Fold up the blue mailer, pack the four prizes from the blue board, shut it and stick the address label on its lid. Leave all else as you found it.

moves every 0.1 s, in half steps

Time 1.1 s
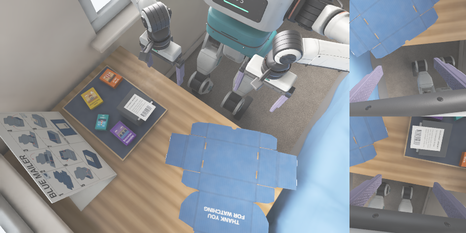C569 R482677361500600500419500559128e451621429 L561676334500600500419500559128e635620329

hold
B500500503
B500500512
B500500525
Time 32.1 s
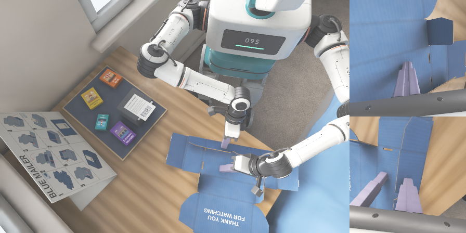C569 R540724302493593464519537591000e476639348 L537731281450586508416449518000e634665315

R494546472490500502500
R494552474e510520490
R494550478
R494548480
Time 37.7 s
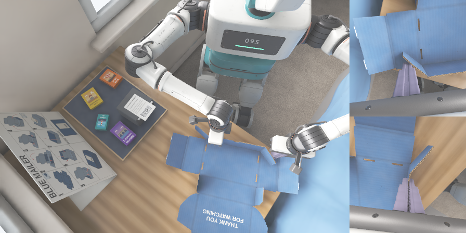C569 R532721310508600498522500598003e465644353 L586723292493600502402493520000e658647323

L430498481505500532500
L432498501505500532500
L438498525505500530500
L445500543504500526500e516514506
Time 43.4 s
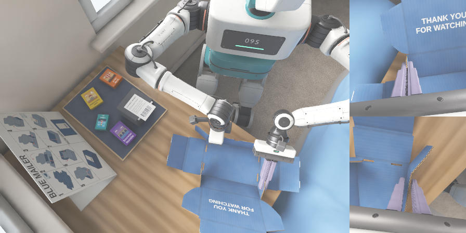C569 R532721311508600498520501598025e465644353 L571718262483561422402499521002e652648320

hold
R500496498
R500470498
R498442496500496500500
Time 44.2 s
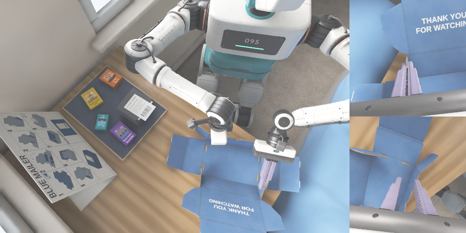C569 R529709306506600498498502600036e466640354 L571718262483561422402499521002e652648320

R484492474496462506500
R486492474496462504500
R484494474496464504500
R484494474496464506500
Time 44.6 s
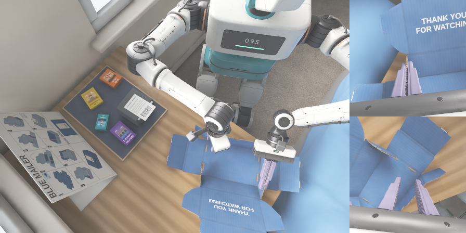C569 R526707300503600496470504595036e467641353 L571718262483561422402499521002e652648320

R484494474498464506500
R486496474498464506500
R486498472496464504500
R486498472496464504500
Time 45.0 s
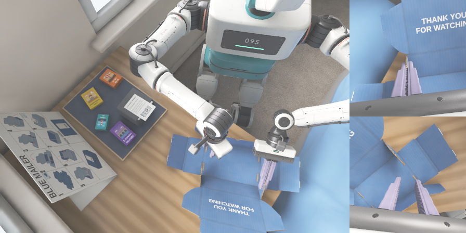C569 R523706295500600495447504585036e469642351 L571718262483561422402499521002e652648320

R488500472496464506500e510496496
R487500470496464506500
R487500470496464506500
R488504472496464506500
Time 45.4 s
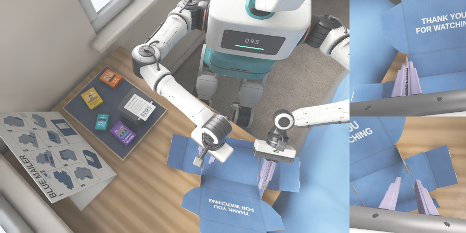C569 R520706288498600492423503564036e471642350 L571718262483561422402499521002e652648321

R489504470496464504500
R489502470498464504500
R487502470496464506500
R488502472496464506500
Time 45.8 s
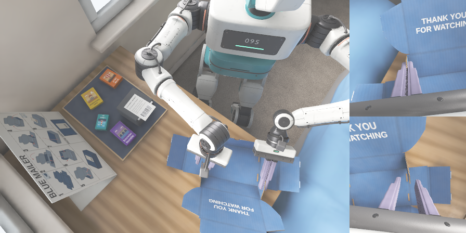C569 R517706282497599489410502543036e473643349 L571718262483561422402499521002e652648321

R488504472496464504500
R490504472496466504500
R494502482498480504500
hold
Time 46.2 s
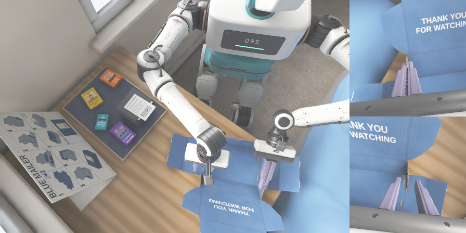C569 R515707277497599487402499521036e475645348 L571718262483561422402499521002e652648321

hold
hold
R500524494500500500500
R502548490500498500500
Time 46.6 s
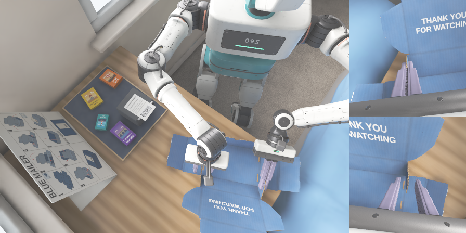C569 R515711276496599487402499521036e475645347 L571718262483560422402499521002e652648320

R502558488
R502550488
R502532494
hold
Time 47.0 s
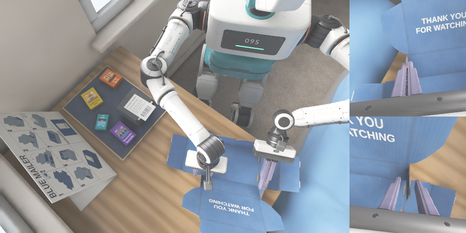C569 R516719275496599487402499520036e476651346 L571718262483561422402499521002e652648321

hold
R500498498500500500464
hold
hold
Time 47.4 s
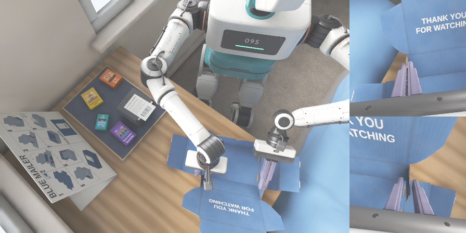C569 R516719274496599487402499520023e476651346 L571718262483561422402499521002e652648320

hold
hold
R498502500500500500500
L502504498498500498528
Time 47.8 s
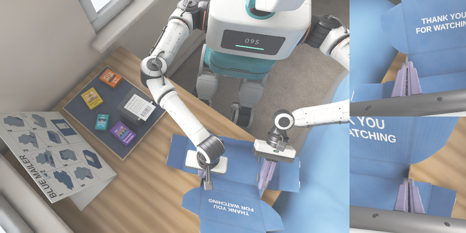C569 R516719274497599486402500520002e476651346 L571718262483560422402499521002e652648320

hold
hold
hold
L500494502
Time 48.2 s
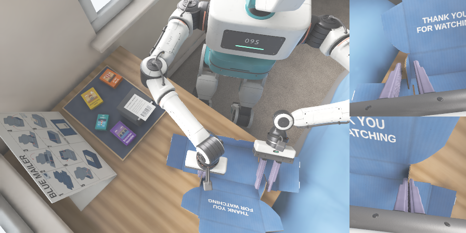C569 R516719274497599487402500520002e476651346 L571719262483560422402500521030e652649320

L502470516
L509446530502500502500
L519444534510502508500
R500500500496500502500 L533456531518504512540
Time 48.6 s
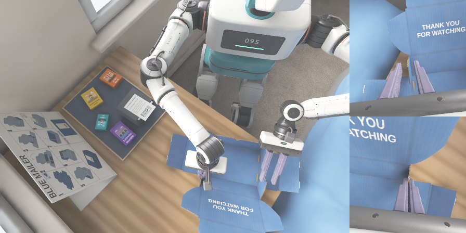C569 R516719275497599487402500520002e476651346 L574708268480563425403495522030e657644324

R500502504486500504500 L540472525524506518540
R502502508476498506500 L542484521528508520540
R502502512472498506500 L542488519530508521540e575504559
R502504514472500506500 L542488517530508521540
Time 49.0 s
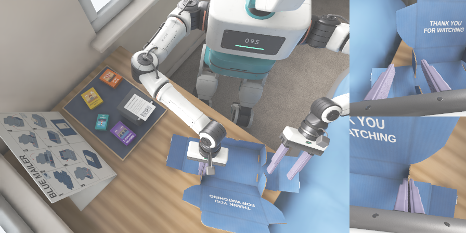C569 R516719277493595469402500520002e469649350 L584704273465573441406475524077e675643337

R502504514472500506500 L544490513528508522540
R502506512472498506500 L546492509528508522540
R502506512472498506500e482492514 L546496503530508521523
R502508512474500506500 L546500497530508521500
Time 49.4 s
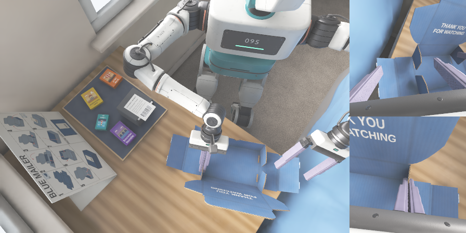C569 R517720279489585448402500520002e463647354 L594702275449576460414454522128e686648348

R502508510474500506500 L546506495530508521500
R502510510474500508500 L542510493528508524500
R500512510474500508500 L530526493522506526500
R502514510474500506500 L518542496516504528500
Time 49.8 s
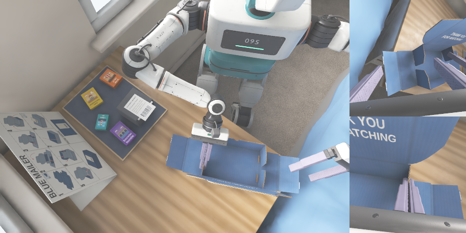C569 R517721282486573433402500521002e461649355 L602705273435572476424437516128e689654351

R500514508480498504500 L508542498508502522500
R500514506488498504500 L502532498504500514500
R500514504492500504500 L500526500502500512500
R500516504492500502500e506510494 L500526500502500512500e502528502
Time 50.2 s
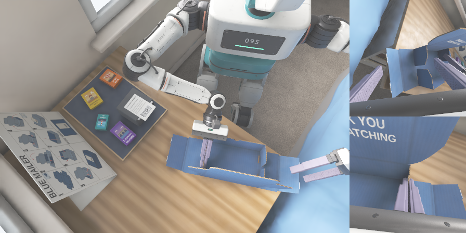C569 R518722283484561422402500520002e461652354 L603714273424562480435425514128e690659351

R500516504494500502500e504512496 L500522500502500508500e500532506
hold
L500502498
hold
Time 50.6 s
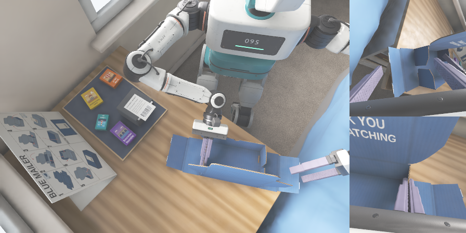C569 R518722283484558420402500520002e461653353 L603716273423561481437424513128e690663352

hold
L466502507502500510500
L436504513504500518500e490528490
L438502511504498516500
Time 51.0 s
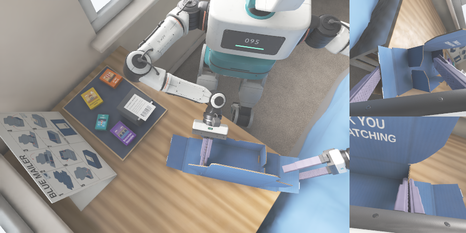C569 R518722283484558420402500520002e462653353 L595716275418554482443418512128e689666350

L456500509502498512500
L472490504502500508500
L484482502502500506500
L488462500
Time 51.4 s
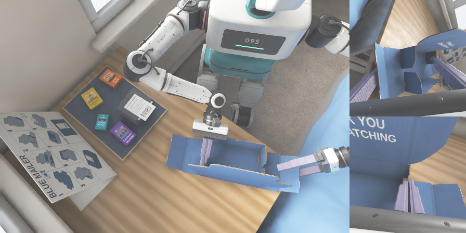C569 R518722283483559421402500520002e462653353 L590713276415550482448415510128e688667349

L484446502
L474440504
L466442507
L466456507
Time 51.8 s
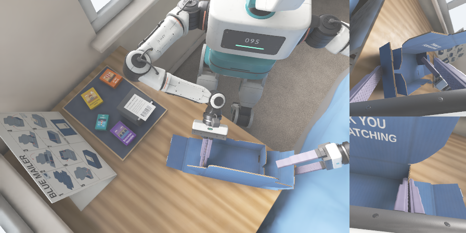C569 R517722283484559421402501521002e461653354 L585702277416550482447416510128e688664348

L478478502
L506512496
L530542493
L532558493
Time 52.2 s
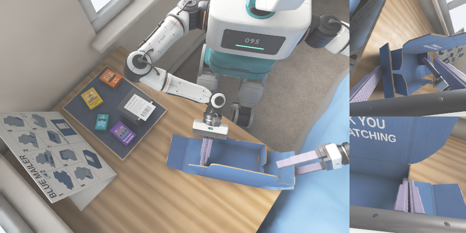C569 R518722283483557420402500520002e462653353 L586705276415550482448415510128e688665348

L522562494
L508552496500500502500
L496538500500500504500
L484520502502500504500
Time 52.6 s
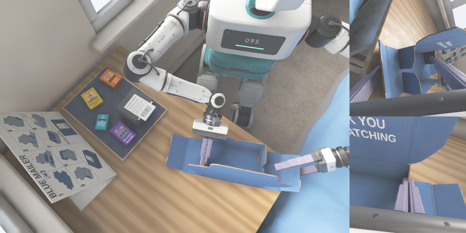C569 R518722283484557420402500520002e462653353 L587715276414548482450414510128e688669349

L476504504502500504500
L474494504502500506500
L474488504502500508500
L476474504502500512500
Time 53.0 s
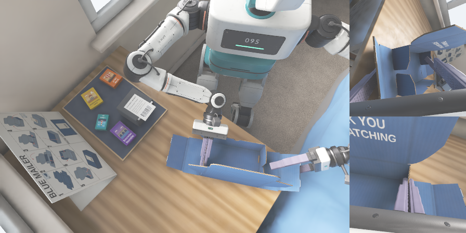C569 R518722283483557420402500520002e462653353 L582713277412544483455411509128e687670347

L478462504502500516500e498514500
L478460504504500518500e498522502
L472462504504500518500e496524500
L470470507504502518500e492536500
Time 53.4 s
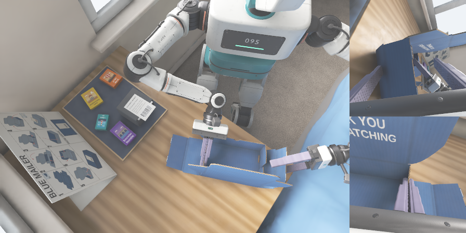C569 R518722283484557420402500520002e462654353 L576704278407532484466406507128e686674348

L474480504504500520500e490544502
L480488502504500520500e490550506
L486492502502500518474e488554508
L494506500502500512500e490546510
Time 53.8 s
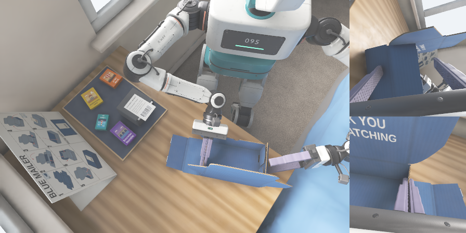C569 R518722283484558420402500520002e461654353 L573702279403521484478403505128e684684349

L500518498502500506460e490536508
L504526496500500502460e490534508
L504528498500500500460e490534510
L504532498500500500467e488536510
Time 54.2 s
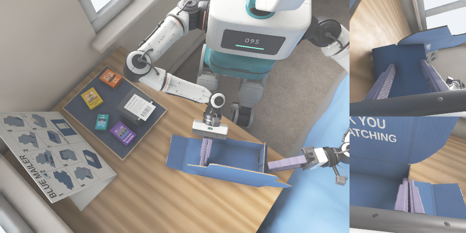C569 R518722283484558420402501520002e461653353 L575708279403520485479402504055e682692351

L504530498e488536510
L502522498
hold
hold
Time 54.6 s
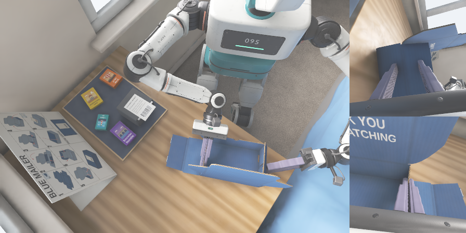C569 R518722283484558420402500520002e462653353 L575711279403520485479402504052e681697352

L500502498500500500494
hold
L498500500500500498500
L496500500496498486500e504490498
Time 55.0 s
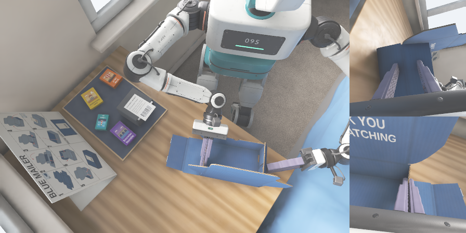C569 R518722283483558420402500520002e462653353 L575712279404522484477403505046e681696352

L492500500492496472500
L490502500491494466500
L492504502491494466500
L492504502489494466500
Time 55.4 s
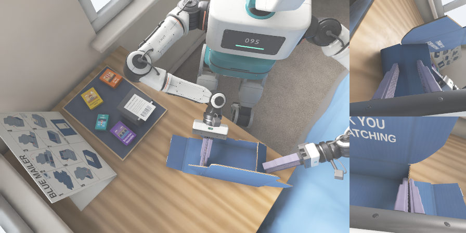C569 R518722283484558420402500520002e462653353 L573712279413544478453412510046e683688349

L492506500489494466500
L492508500489496466500
L494510500489496466500
L494510502489496466500
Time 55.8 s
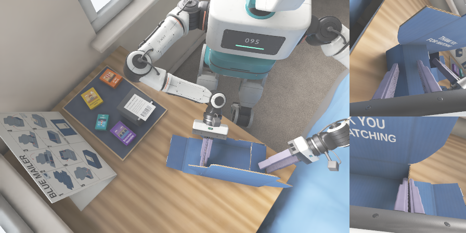C569 R518722283484558420402500520002e462653353 L572712279426561471434426514046e681682344

L494512502489496466500
L492516502489496466500
L492518500489498464500
L494518500489498464500
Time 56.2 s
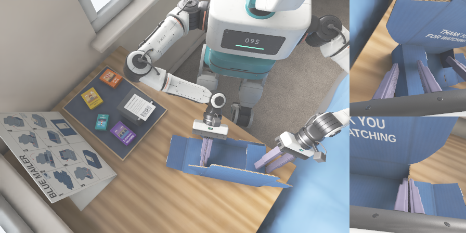C569 R518722283484558420402500520002e462653353 L571714279448576461415450518046e675680336

L496520500489498466500
L496522502489498466500
L496522502487498464500
L498522500487498464500
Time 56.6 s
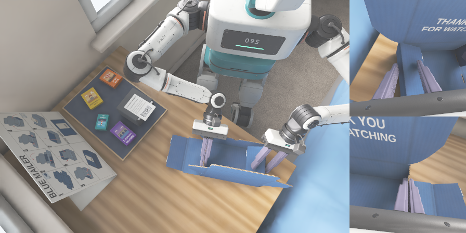C569 R518722283484558420402500520002e462653353 L570718280469582452405476520046e665679328

L500524500487498466500
L502530498485498468500
L506536498484498472500e462500483
L508540498486500484500
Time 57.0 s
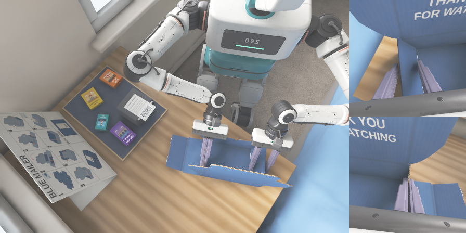C569 R518722283484558420402500520002e462653353 L571724279488581442402499520046e654678322

L510540498490500496500
L514532498496500500500
L518518496500500500473
L516506496500500498500
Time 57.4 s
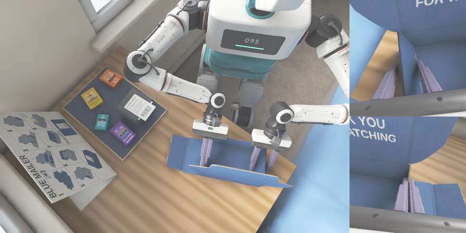C569 R518722283484558420402500519002e462653353 L573728279487578439402499520047e656681324

L512504496500498494500
hold
hold
L508500496500500500490
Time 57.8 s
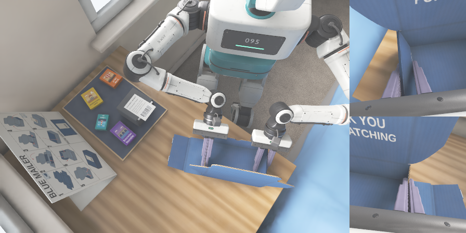C569 R519722284485558420402501518002e461653353 L574729279489579439402502520022e656681324

L504498498500500500490
L502498498500498500490
L500498498500498500491
L500498498500500500492
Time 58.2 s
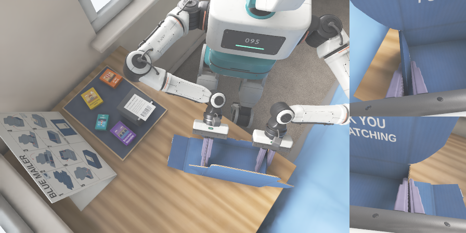C569 R519722283485558420402501519002e461653354 L575729279489579439402502520013e657681324

hold
hold
L498500500500500500495
hold
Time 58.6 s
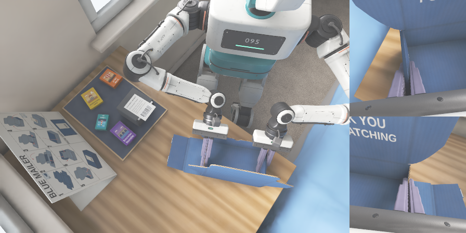C569 R518722283485558420402501519002e461653354 L575729279489579439402502520010e657680324

hold
hold
hold
L496500500
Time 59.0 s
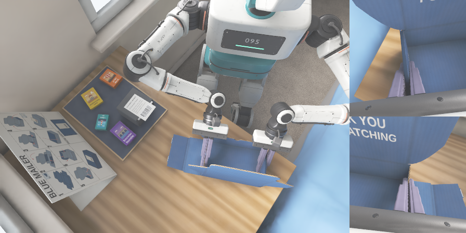C569 R518722283485558420402501519002e461653354 L575729279489579439402502520009e657680324

hold
hold
R500502500500500500500
hold
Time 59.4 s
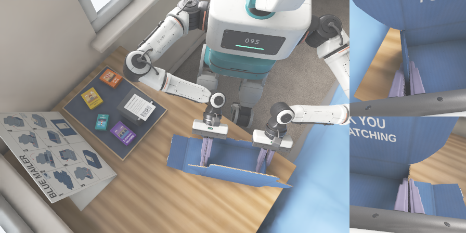C569 R518722284485558420402501520002e461653354 L575729279489579439402502520009e657680324

hold
hold
R500500500500500500500
hold
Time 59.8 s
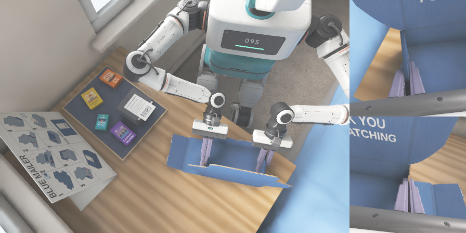C569 R518722284484558420402501520002e461653354 L574729279489579439402502520009e657680324

hold
hold
R500500500
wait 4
R500500500500500500528
